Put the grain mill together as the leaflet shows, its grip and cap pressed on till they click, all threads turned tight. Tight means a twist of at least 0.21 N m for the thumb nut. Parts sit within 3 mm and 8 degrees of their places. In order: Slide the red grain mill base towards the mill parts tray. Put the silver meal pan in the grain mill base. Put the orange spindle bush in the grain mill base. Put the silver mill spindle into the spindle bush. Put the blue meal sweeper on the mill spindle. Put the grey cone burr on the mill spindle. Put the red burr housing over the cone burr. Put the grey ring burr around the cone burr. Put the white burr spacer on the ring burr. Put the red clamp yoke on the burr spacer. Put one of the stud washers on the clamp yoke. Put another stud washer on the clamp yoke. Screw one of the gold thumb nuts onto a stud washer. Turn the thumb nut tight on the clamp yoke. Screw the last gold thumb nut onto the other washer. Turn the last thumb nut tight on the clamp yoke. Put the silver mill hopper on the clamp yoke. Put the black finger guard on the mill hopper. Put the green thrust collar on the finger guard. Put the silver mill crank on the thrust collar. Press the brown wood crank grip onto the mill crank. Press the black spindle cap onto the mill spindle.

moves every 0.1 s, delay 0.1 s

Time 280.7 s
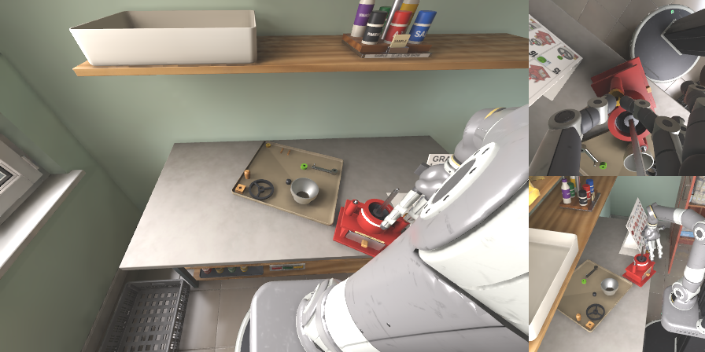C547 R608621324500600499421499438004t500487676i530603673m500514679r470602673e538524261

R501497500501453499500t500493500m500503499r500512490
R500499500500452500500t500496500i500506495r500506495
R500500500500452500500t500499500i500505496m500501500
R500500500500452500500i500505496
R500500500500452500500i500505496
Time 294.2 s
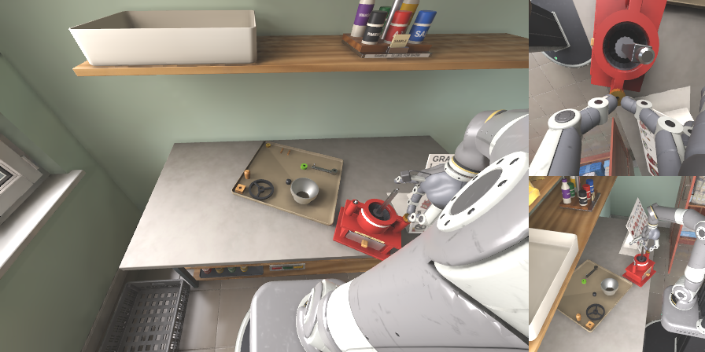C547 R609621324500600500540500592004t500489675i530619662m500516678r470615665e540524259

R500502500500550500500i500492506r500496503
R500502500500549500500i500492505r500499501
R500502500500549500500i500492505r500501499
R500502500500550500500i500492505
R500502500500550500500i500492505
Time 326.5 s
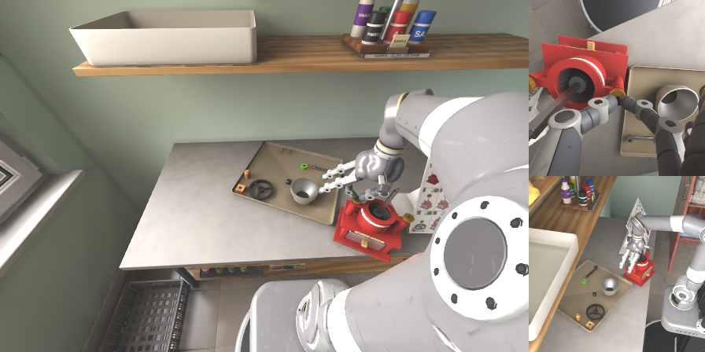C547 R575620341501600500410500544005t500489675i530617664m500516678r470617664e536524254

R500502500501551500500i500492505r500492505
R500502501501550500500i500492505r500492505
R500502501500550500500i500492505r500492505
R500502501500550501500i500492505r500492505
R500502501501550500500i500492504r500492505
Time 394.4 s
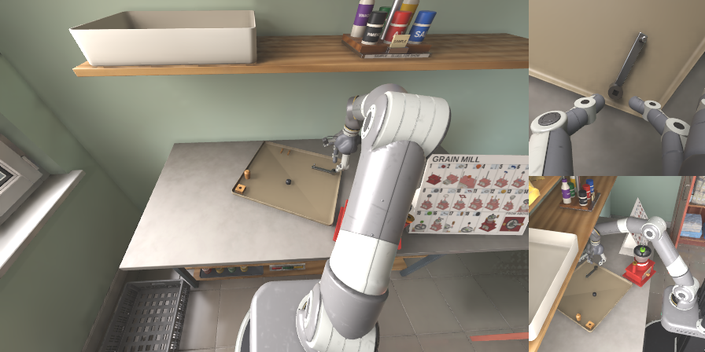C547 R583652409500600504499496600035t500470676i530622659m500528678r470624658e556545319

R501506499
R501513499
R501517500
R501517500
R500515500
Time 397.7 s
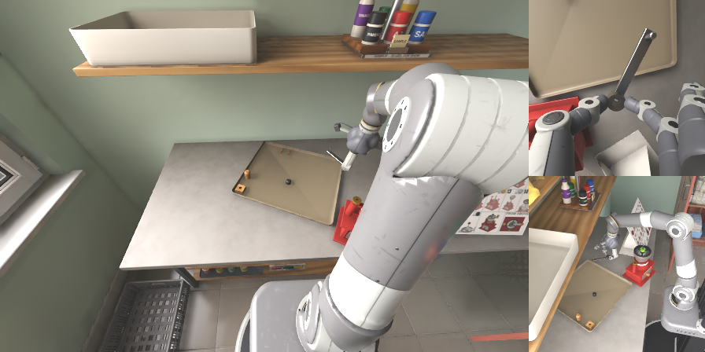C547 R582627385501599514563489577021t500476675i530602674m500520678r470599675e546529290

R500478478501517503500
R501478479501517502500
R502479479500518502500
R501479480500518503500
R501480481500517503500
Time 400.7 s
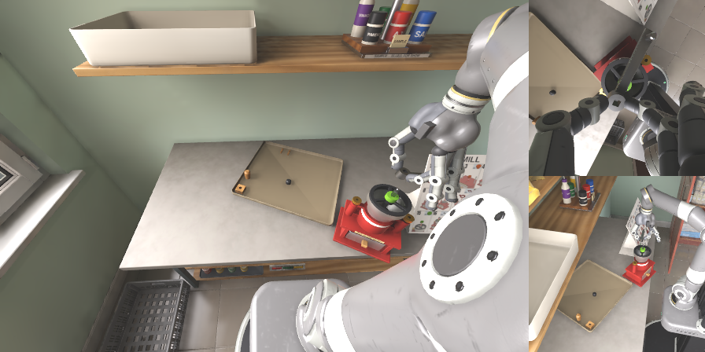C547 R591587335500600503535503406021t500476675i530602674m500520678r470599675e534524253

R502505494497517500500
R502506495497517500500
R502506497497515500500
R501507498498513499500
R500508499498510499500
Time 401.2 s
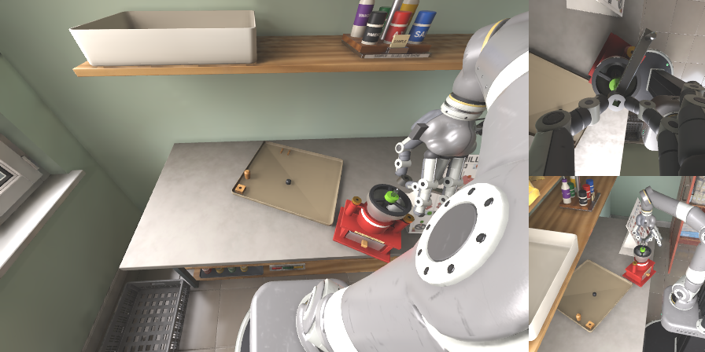C547 R592591333500600497504497400021t500476675i530602674m500520678r470599675e534524254

R500507499499507500500
R501504500
hold
hold
hold
R499500500499500498500
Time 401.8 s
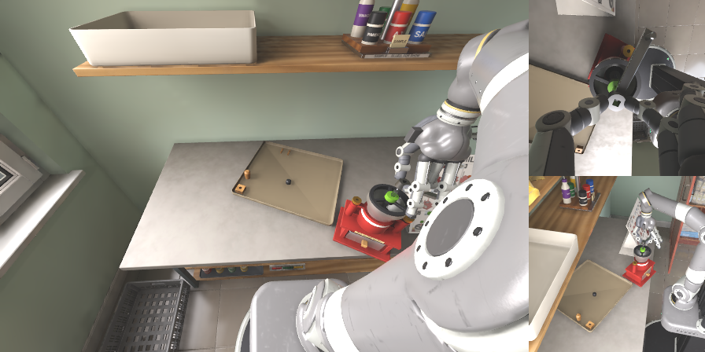C547 R592594332500600496495496400021t500476675i530602674m500520678r470599675e534524255

R498502500499501496500
R498503500500501496500
R498503499500501496500
R499504499499501497500
R499505500
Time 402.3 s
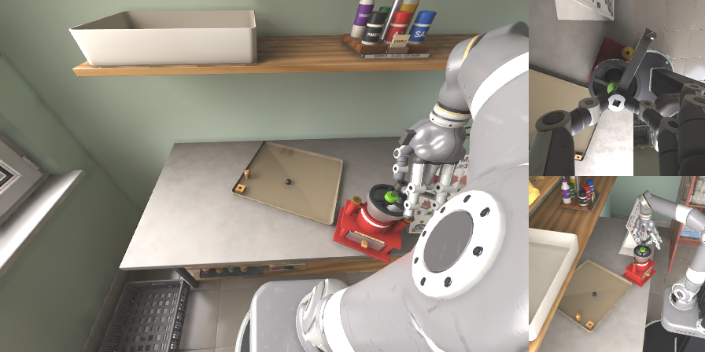C547 R591595332505600495494496400021t500476675i530602674m500520678r470599675e533524253

R500505501
R500504500
R500504500
R500505500
R500505500
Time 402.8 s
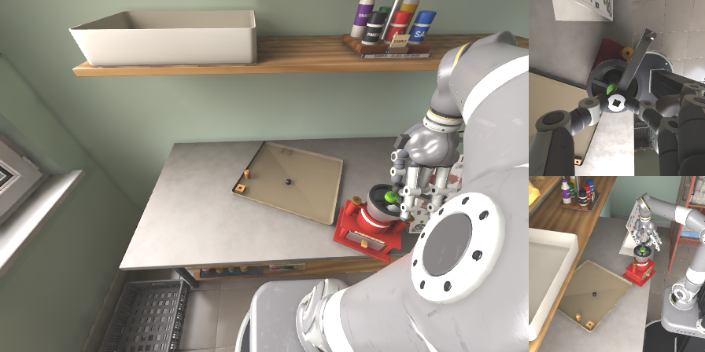C547 R591598332506600495493495400021t500476675i530602674m500520678r470599675e533524253

R500505499
R500505499
R500504500
R500504500
R500505500
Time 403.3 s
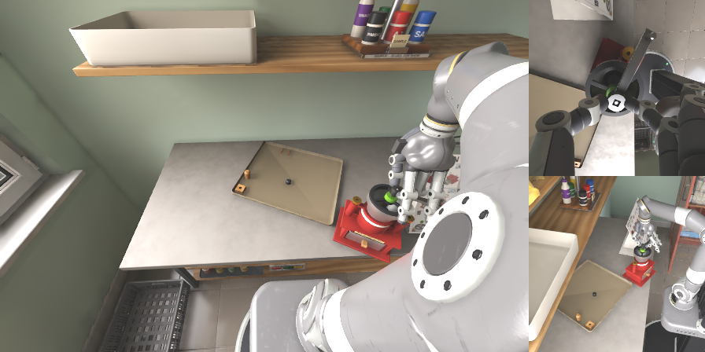C547 R591601332506600495493495400021t500476675i530602674m500520678r470599675e533524253

R500505500
R500505500
R500503500
R500501500
hold
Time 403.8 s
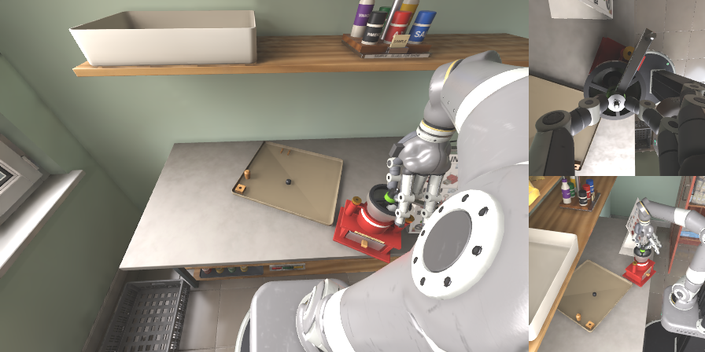C547 R591604332506600495493495400021t500476675i530602674m500520678r470599675e533524254

hold
Rt500517494i500505497m500474489
R500499500t500506498i500502499m500491497
Rt500499500i500501500m500501500
R500499500t500498500i500499501m500502500
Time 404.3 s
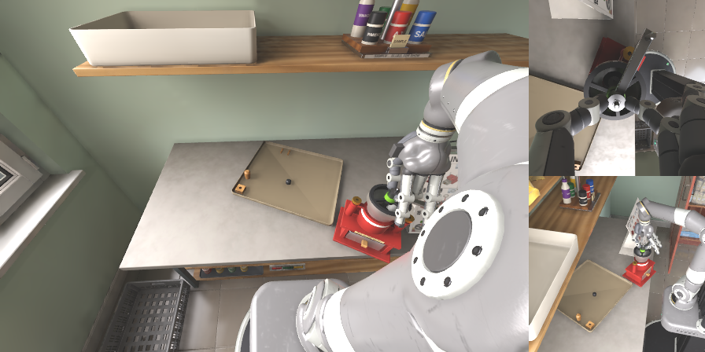C547 R591604332506600495493495400023t500476675i530604673m500521678r470599675e533524254

Rt500497500m500502500
Rt500496500m500503500
Rt500490500i500509494m500510499r500513492
R500498500t500492501i500512492m500509500r500519488
R500490500t500495501i500518487m500506500r500519487
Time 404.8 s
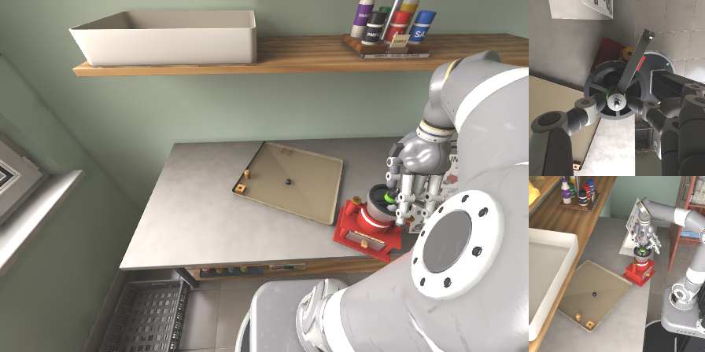C547 R591603332506600495493495400036t500469675i530604673m500528678r470604672e533524254

R498483500500500501500i500512491r500512491
R490485505500499506500i500509493r500506495
R480493511500498511500i500506495
R470503517500498514500r500505496
R462510521500498515500i500512490r500505496
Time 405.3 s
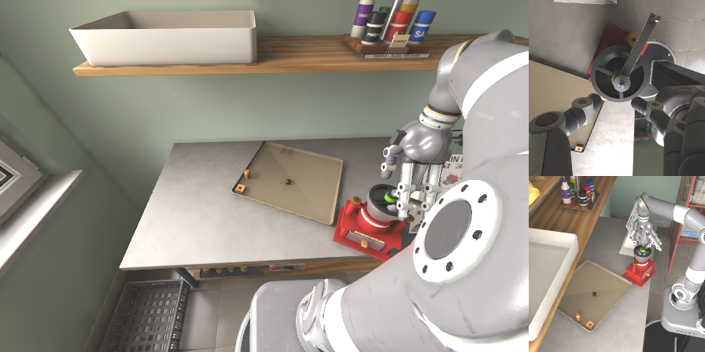C547 R584598335495600495495495400043t500466676i530614666m500532678r470620662e534524255

R459514524500498515500r500504496
R460516526501498515500t500504500i500509492m500496500
R461517526501498515500t500505499i500503498m500493499r500502498
R462517526501498515500t500503500i500501499m500497500r500504496
R467515523500498513500t500506498i500499501m500492498r500503497
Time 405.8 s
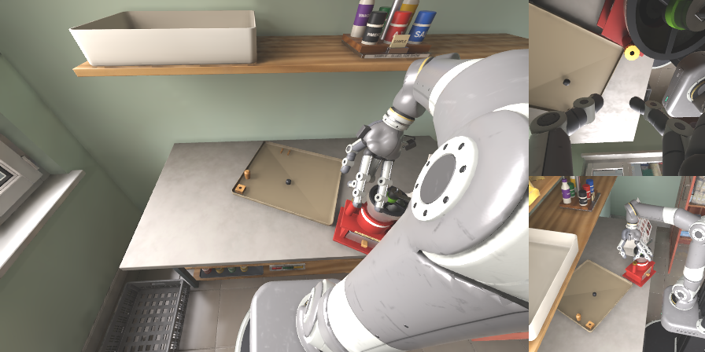C547 R562606349468594494501494400036t500469676i530625657m500528678r470620661e539524265

R472514521500498510500t500501500i500500499m500501500
R470516523501498511500
R465518526501498512500r500503497
R463520528501498511500i500503497m500502501r500503497
R463520529501498511500i500503497r500503497
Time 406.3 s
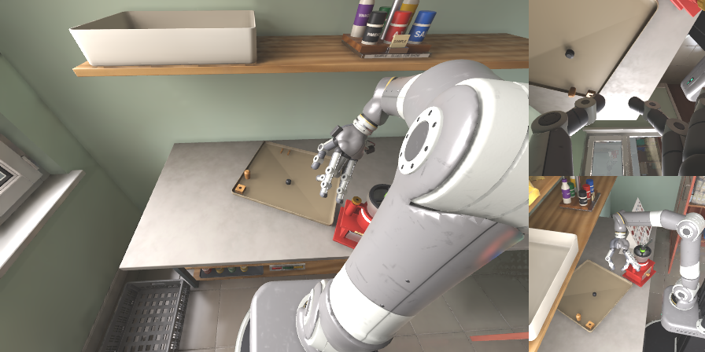C547 R543615363449585492507495400034t500470676i530620661m500528677r470618662e544526279

R463520529500497510500t500499500i500503497r500503497
R463521529500498509500
R463522528501498507500i500503497
R463522526501499506500i500506495
R462522526500499505500
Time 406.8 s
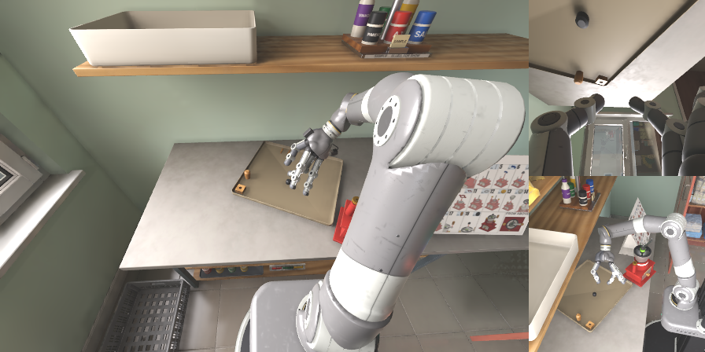C547 R522626378436576488513496401036t500469676i530618663m500529678r470616665e547531297

R461523526500499504500r500506495e501515529
R461523525
R461522524501500501500
R459522523r500505496
R460523522r500505496
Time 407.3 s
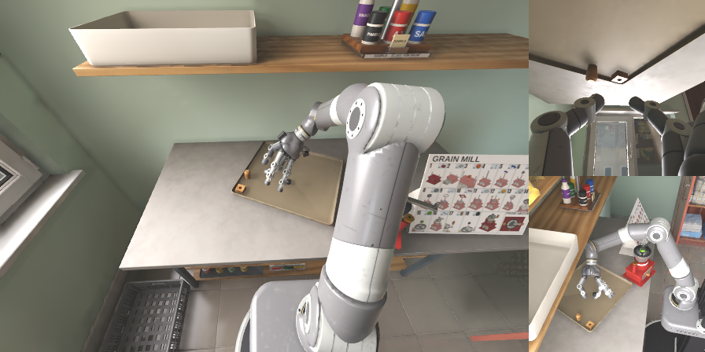C547 R500638392432572486515495401036t500469676i530624657m500529678r470618663e546539314

R464520520r500505496
R469517518r500504496
R476513514
R483509510
R492504506
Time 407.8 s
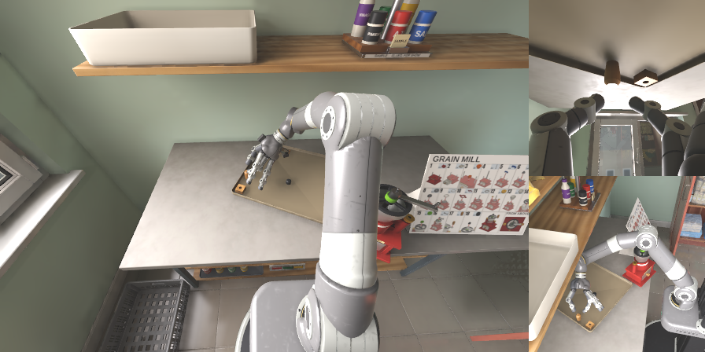C547 R483647402432572486515496401036t500469676i530624657m500529678r470624658e540548325

R498501502
hold
hold
R500507500
R500515500500501501500
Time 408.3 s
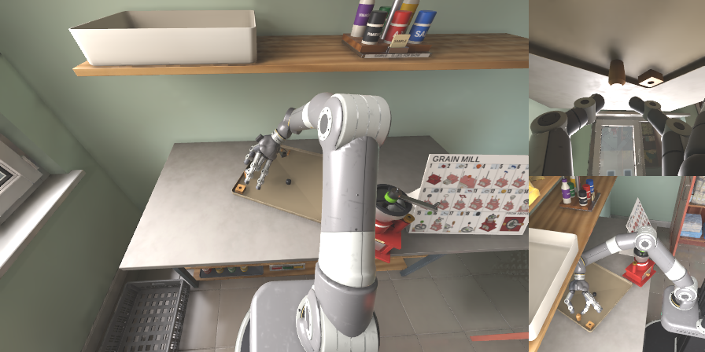C547 R482648403432572487514496401036t500469676i530624657m500529678r470624657e539549327

R500519500
R501519500
R500515500
R500511500
R500506500
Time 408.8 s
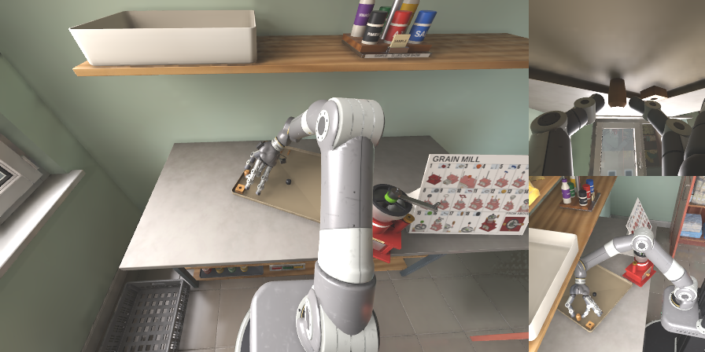C547 R482658403431572488514496401036t500469676i530624657m500529678r470624657e539552330

hold
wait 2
Rt500505500m500495500
hold
Rm500495500
Rt500504500m500495500
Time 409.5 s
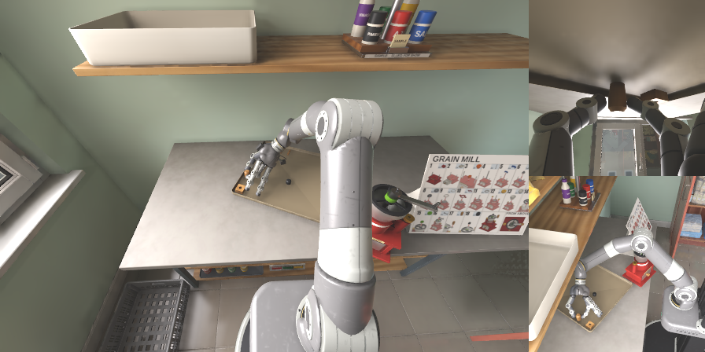C547 R482659403431572488514496401029t500473676i530624657m500525678r470624657e539553331

Rt500504500m500495500
Rt500499500m500499500
Rt500508497i500499501m500487495r500497503
Rt500516494i500495504m500474489r500493506
Rt500524490i500491507m500465483r500493506
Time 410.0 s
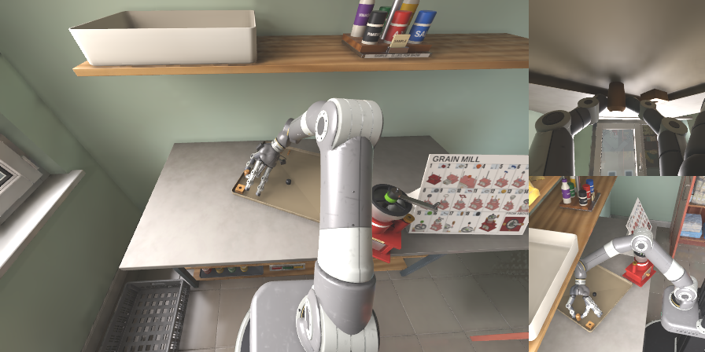C547 R482659403431572488514496401023t500475675i530624658m500521678r470623658e539553331

Ri500492507m500467484r500492506
R501495500i500492506m500467484r500492506
R502487499i500492506r500492506
R508480496500501499500i500492505r500492505
R518477491501502499500i500492505r500492505
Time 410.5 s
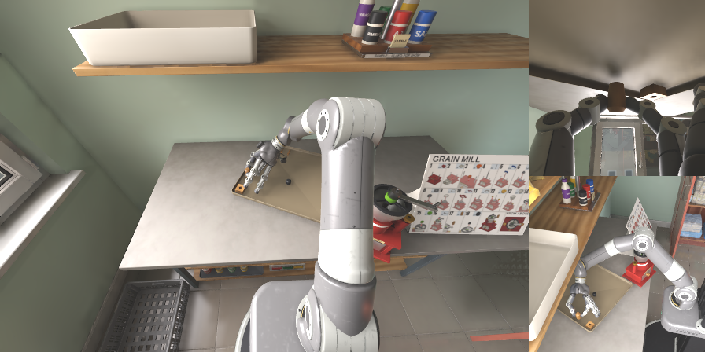C547 R482655403431572488513496401021t500476675i530611668m500520677r470611667e539551330

R528474486501504499500i500492505r500492505
R535472482501505500500i500492504r500492505e514477470
R539471481501504500500i500494503r500492504
R542472481500504499500
R541473480500504499500i500495502
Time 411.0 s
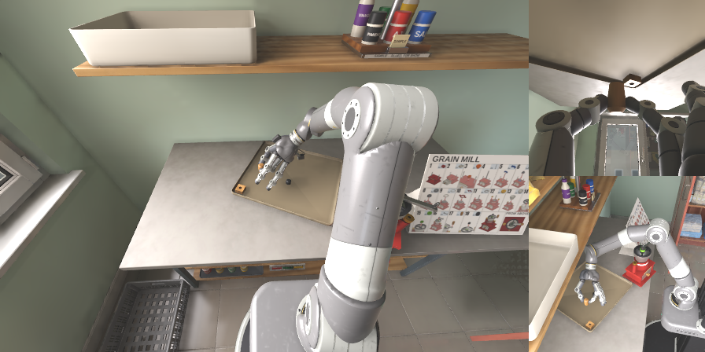C547 R500640394432573496505499400021t500476675i530600674m500520677r470599675e544540314

R541473480500504500500r500496501
R542473480500504500500
R542473480500504500500
R542473480500504500500
R542474480500505500500
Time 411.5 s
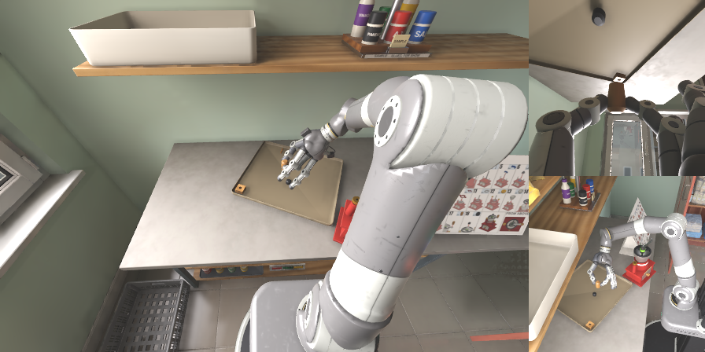C547 R523625383432573503496500400021t500476675i530596676m500520677r470594676e547531297

R542474480500505500500
R542474479500504500500
R542475479500504501500
R542475478499505501500
R542476478499505501500
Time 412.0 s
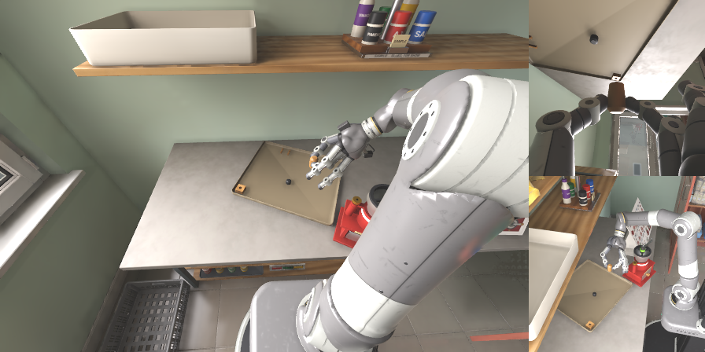C547 R546610371432573511485501401021t500476675i530596676m500520677r470594676e548527284

R542476477500504501500
R543477476500504501500
R543478475499504501500
R543480475499505501500
R543481475499505501500
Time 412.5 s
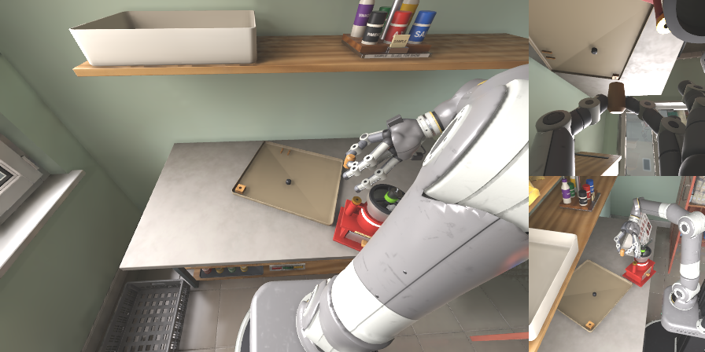C547 R570597358433572517476501403021t500476675i530596676m500520677r470594676e549526277

R543482472499504501500
R542484471499504501500
R542487470499504502500
R542489469499504502500
R542492468499504501500
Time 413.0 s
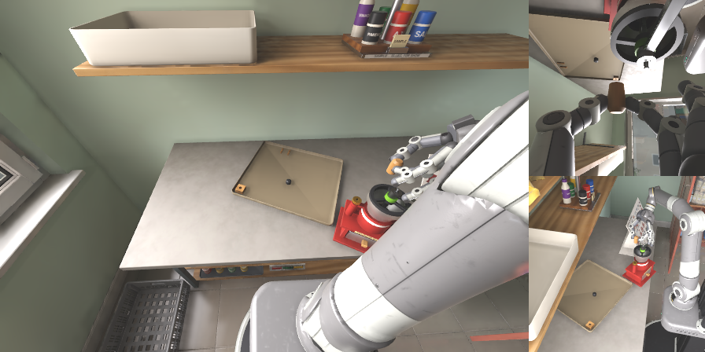C547 R593588342433570523467499406021t500476675i530596676m500520677r470594676e554527276

R541496466499505501500
R537500467499504502500
R532505469499503502500
R524511476499503501500
R514514485499502501500
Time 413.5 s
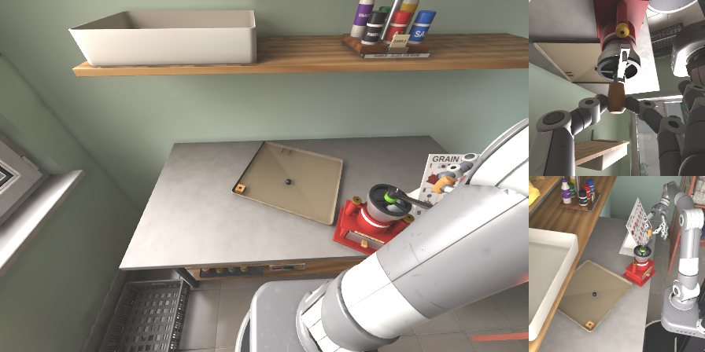C547 R613588324433569528459497409021t500476675i530596676m500520677r470594676e564529277

R506512493499501501500
R502506498
hold
hold
hold
R500501500
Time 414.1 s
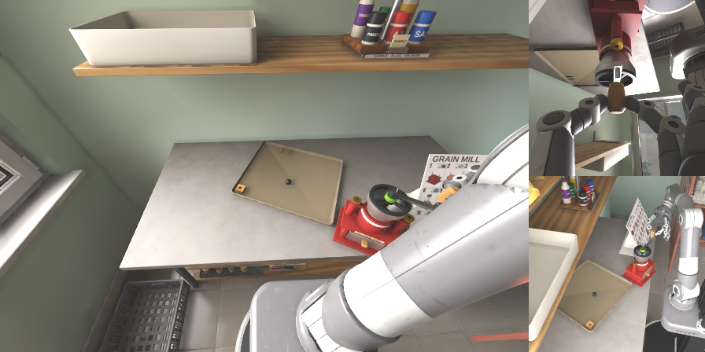C547 R616592321433569528458496409021t500476675i530596676m500520677r470594676e568530278

R499503499
R498504499500501500500e499499496
R498504500
R499504499
R499504500
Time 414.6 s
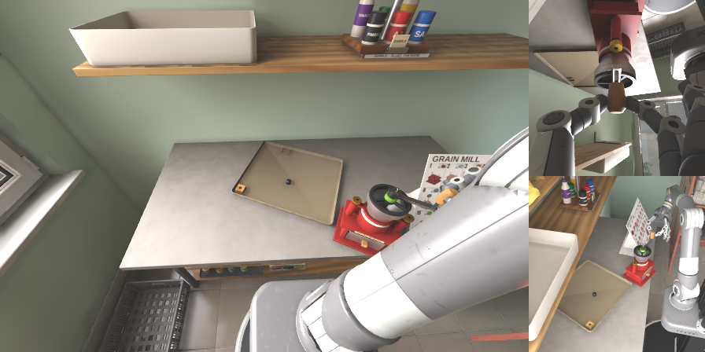C547 R616594321433569529457496410021t500476675i530596676m500520677r470594676e568530277

R499505500
R500505500
R500505500
R500504500
R499504500
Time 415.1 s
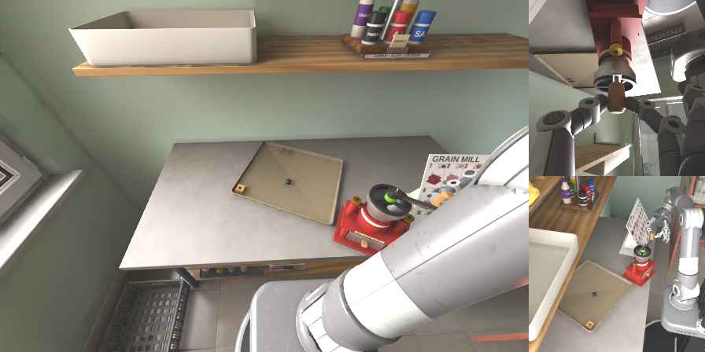C547 R615597321433568529457496410021t500476675i530596676m500520677r470594676e568530277

R499505500
R500505500
R500505500
hold
R500501500
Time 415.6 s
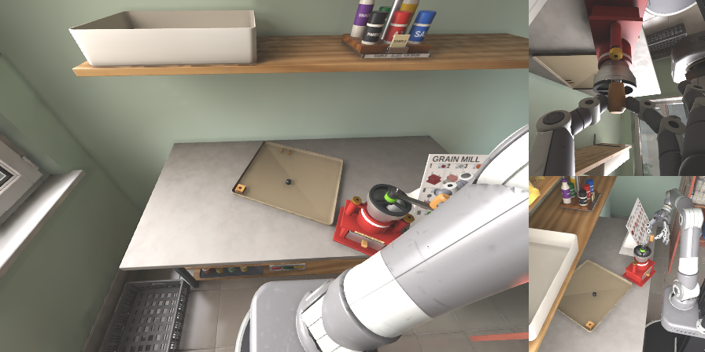C547 R615599321433569529457496410021t500476675i530596676m500520677r470594676e568530278

hold
hold
R500502500
R500504500
R500505500
R499506500
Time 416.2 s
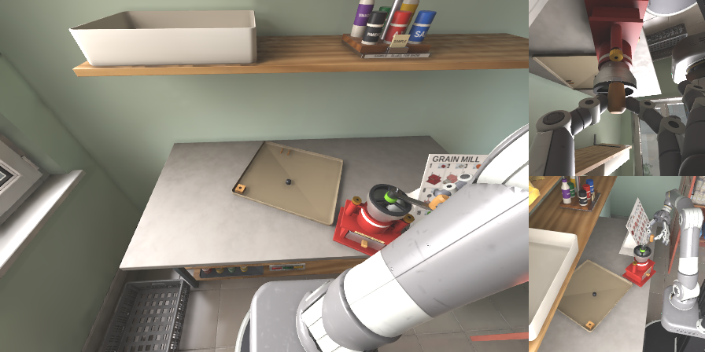C547 R615600321433568529457496410021t500476675i530596676m500520677r470594676e568531278

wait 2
R499503500
hold
R499502500
R499499500
R499496500
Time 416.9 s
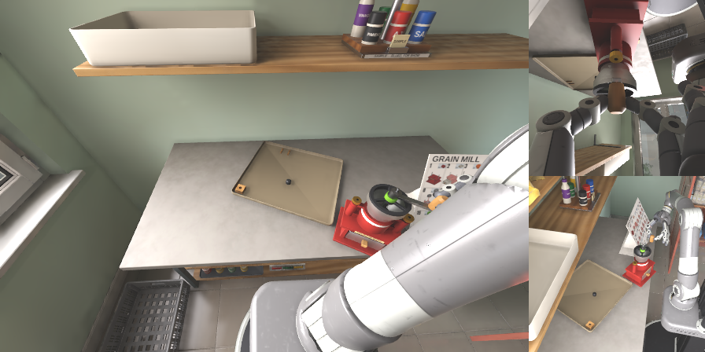C547 R615601321433568529457496410021t500477675i530596676m500521677r470594676e568531278

R499496500
hold
hold
hold
Rt500514496i500501500m500479492r500502500
Rt500497505i500508496m500493500r500509496
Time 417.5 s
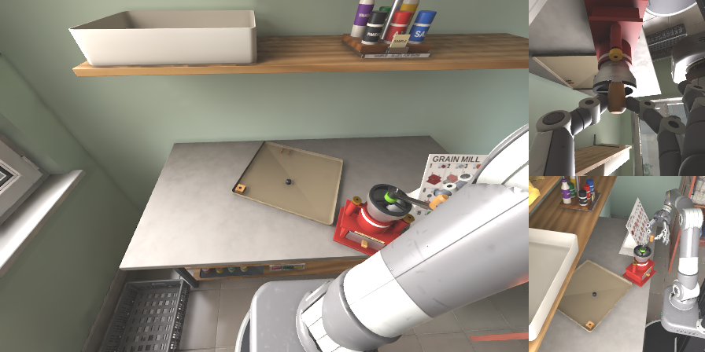C547 R615600321433569529457496410021t500476675i530596676m500521677r470594676e568530278

Rt500466509i500517491m500529508r500516491
Rt500449506i500517490m500552506r500524485
Rt500444499i500516489m500558501r500517489
Rt500458493i500514490m500538495r500513491
Rt500473493i500511491m500526493r500508493
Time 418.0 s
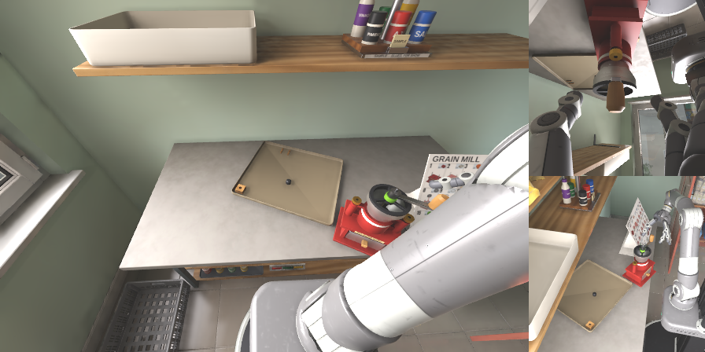C547 R615600321433569529457496410121t500427682i530615664m500571684r470618663e568530278

Rt500486495m500515495r500506495
Rt500494498
R500495500t500502498m500498498
R500486500
R493482505499498498500t500509499m500489500
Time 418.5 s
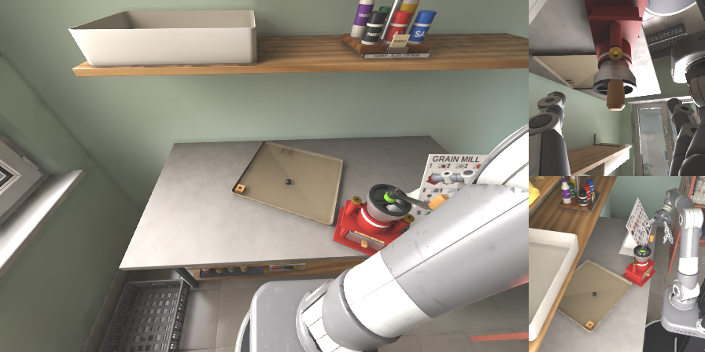C547 R615598321433568529457496410152t500412677i530624657m500587678r470625657e568530277

R480484512498495495500t500504500m500496501
R467491520498493494500t500508502i500496504m500486503r500496504
R459498525498492494500t500503500i500501500m500496500r500499500
R457504527498491493500t500509499m500491499
R457508528498491493500m500494498r500502498
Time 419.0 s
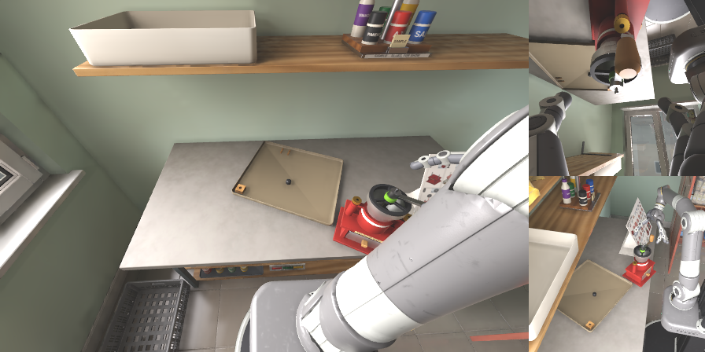C547 R600593330437576519467496406131t500420677i530624658m500574680r470622659e557527275

R458511529499492493500t500508499m500491499
R460513529499492493500t500507499m500496499
R460515528499491493500t500508500m500490500
R461517529500490493500t500507500m500488500
R463519529500490493500t500508500m500487500
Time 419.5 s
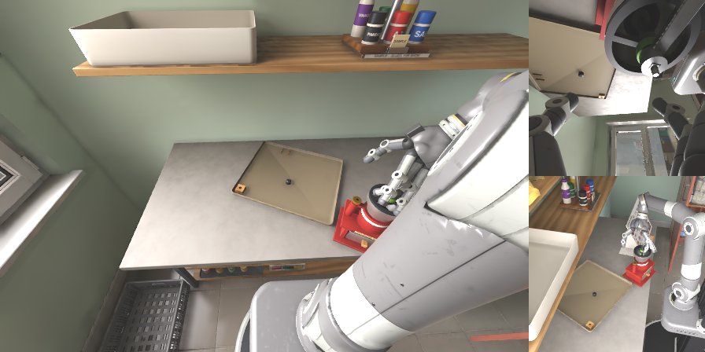C547 R577601346446584506484497401108t500431676i530624658m500563678r470625657e547525272

R464522529500490492500t500508500m500495500
R464524529501490492500t500508500m500491500
R466525529501489492500t500508500m500495500
R468527529502488491500t500509500m500488493
R470530529503488490500t500509499m500495498
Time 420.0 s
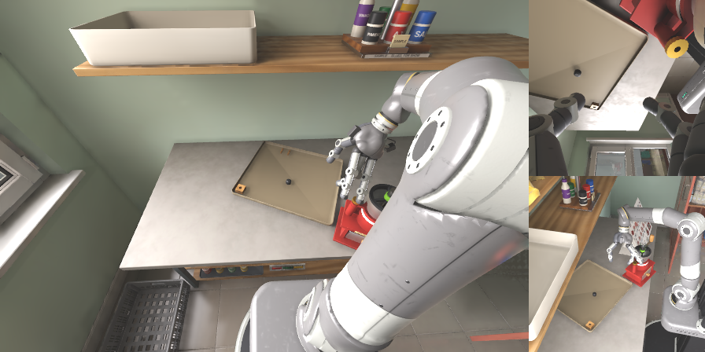C547 R558614362459591496505498400085t500441676i530624658m500549678r470625657e545526278

R472532528503488490500t500509500m500489487
R474534528503487490500t500510493m500489486
R476536528504487490500t500512488m500489487
R477537527505487489500t500512485m500491494
R477537526505487489500t500512487m500491499e498509525
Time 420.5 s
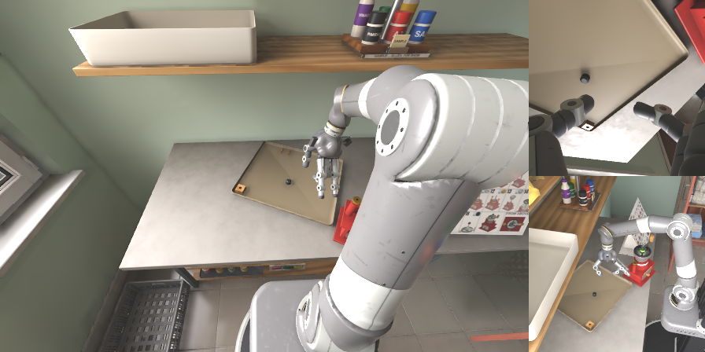C547 R543633378479597493530499405052t500457669i530624658m500532661r470625657e544529291

R478538526505488490500t500509492m500495500
R480536524505490491500t500506496m500495500
R480532521505492492500t500504499
R483525517504494493500t500504500
R488519513503496495500t500504501
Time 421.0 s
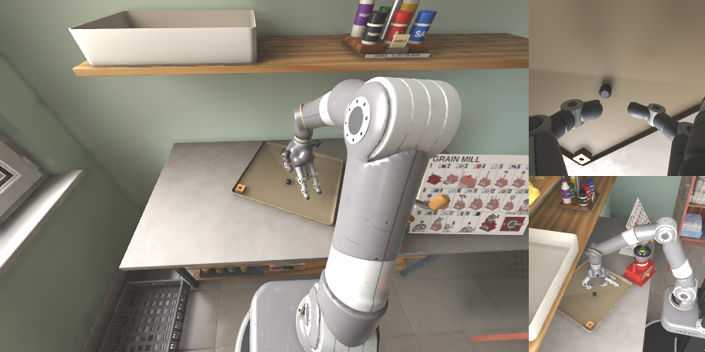C547 R531652391497600498548500412032t500469657i530624658m500524660r470625657e541534305

R493512508502497498500t500505501m500499500
R497505503501499499500t500505500i500500499m500497499r500498502
R500500500t500503500i500501499m500499500r500500501
Rt500501500i500501499m500497499r500499501
Ri500503497m500501500r500500499
